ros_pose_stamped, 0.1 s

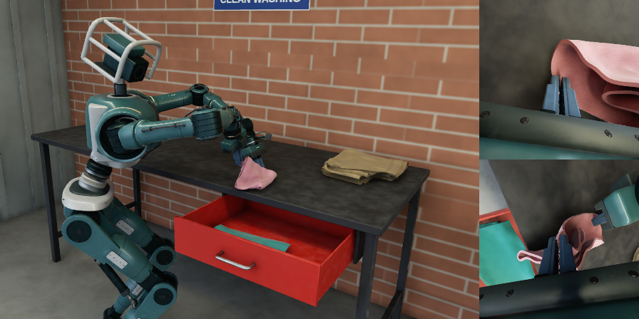R 462 -58 898, 27 28 -92, 64 66 39, 4. L 577 24 818, 34 -34 -88, -70 -72 1, 4. Base. Camera 172 -1599 1377, 18 94 -29, 98 -18 3
right_pose: {position: {x: 0.4615, y: -0.0583, z: 0.8984}, orientation: {x: 0.366, y: 0.909, z: 0.184, w: 0.072}}
right_gripper: {position: 0.0041}
left_pose: {position: {x: 0.5766, y: 0.0241, z: 0.8184}, orientation: {x: 0.898, y: -0.365, z: 0.226, w: 0.095}}
left_gripper: {position: 0.0040}
base: {forward: 0.0000, left: 0.0000, turn_left: 0.000}

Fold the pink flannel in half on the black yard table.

right_pose: {position: {x: 0.4626, y: -0.0578, z: 0.9003}, orientation: {x: 0.368, y: 0.908, z: 0.185, w: 0.075}}
right_gripper: {position: 0.0000}
left_pose: {position: {x: 0.5768, y: 0.0264, z: 0.8190}, orientation: {x: 0.899, y: -0.365, z: 0.224, w: 0.094}}
left_gripper: {position: 0.0000}
